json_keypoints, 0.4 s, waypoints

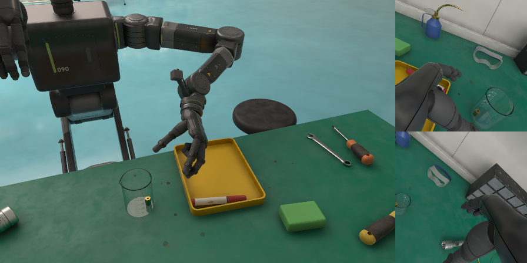R 524 -66 363, 0 0 -100, 100 0 0, 96, tips 15 -12 123, 21 106 124, 4 106 125, -13 107 122, -28 104 102. L 598 194 102, 34 -76 -55, -91 -41 0, 96, tips 15 12 123, 24 -106 124, 6 -106 126, -10 -40 66, -21 -39 60. Camera 1157 54 588, -77 28 -57, 34 94 1
{"right": {"points": [524.1, -65.5, 482.9, 465.8, -65.8, 363.1, 581.8, -65.7, 362.7], "thumb": [14.9, -12.0, 123.1], "index": [21.1, 105.6, 124.2], "middle": [3.9, 106.3, 125.3], "ring": [-12.6, 106.7, 121.6], "little": [-28.2, 104.3, 102.2]}, "left": {"points": [557.2, 285.9, 168.1, 545.3, 170.7, 102.1, 651.1, 218.1, 102.2], "thumb": [15.4, 11.7, 123.1], "index": [24.1, -105.8, 124.2], "middle": [6.4, -106.2, 125.7], "ring": [-10.1, -39.8, 65.7], "little": [-21.3, -39.4, 59.5]}}

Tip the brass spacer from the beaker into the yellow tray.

{"right": {"points": [524.3, -65.7, 482.6, 466.0, -65.9, 362.8, 582.0, -65.8, 362.5]}, "left": {"points": [563.2, 268.2, 122.7, 552.5, 140.8, 85.1, 659.9, 184.6, 84.8], "thumb": [15.1, 11.5, 123.0], "index": [24.1, -105.9, 124.1], "middle": [6.4, -106.4, 125.6], "ring": [-9.7, -39.9, 65.2], "little": [-21.1, -39.4, 59.3]}}
